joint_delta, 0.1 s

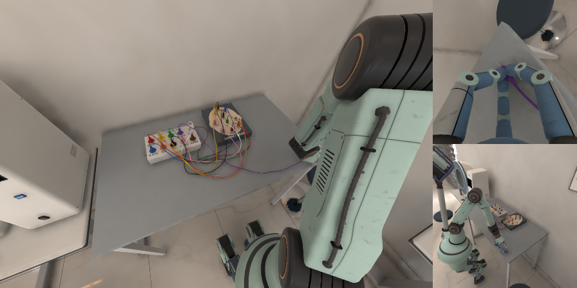R joints 40 21 136 -127 30 -11, 247 -391 36, 9 -70 -71, -10 70 -70, 3, tips 0 -6 144, 11 3 146, -11 3 146. Torso joints 208. Base. Head -22 52. Camera 46 182 629, 57 -23 -79, -37 -93 0

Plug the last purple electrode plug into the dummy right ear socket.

R498476504533489465497t500509495i479492487m521492487 B500500500
